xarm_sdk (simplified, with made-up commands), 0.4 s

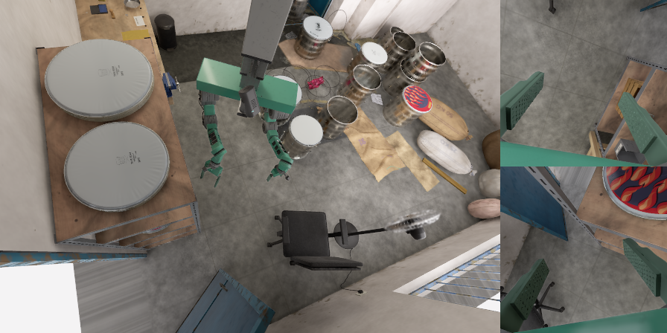R 515 -112 1144, 58 -11 -81, -39 -91 -15, 104. L 353 350 1072, 12 -2 -99, 57 -81 9, 104. Base. Camera 972 -29 2673, -38 10 -92, -17 97 18
right.set_servo_cartesian([514.8, -111.8, 1144.4, -169.2, -34.7, -29.2])
right.set_gripper_position(846)
left.set_servo_cartesian([352.6, 349.8, 1071.8, 174.9, -5.1, 35.6])
left.set_gripper_position(850)
base.move(0.0, 0.0, 0.0)

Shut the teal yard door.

right.set_servo_cartesian([515.5, -111.1, 1144.7, -169.1, -34.7, -29.3])
left.set_servo_cartesian([353.4, 350.6, 1072.3, 174.9, -5.1, 35.6])
base.move(123.6, 39.2, 5.0)
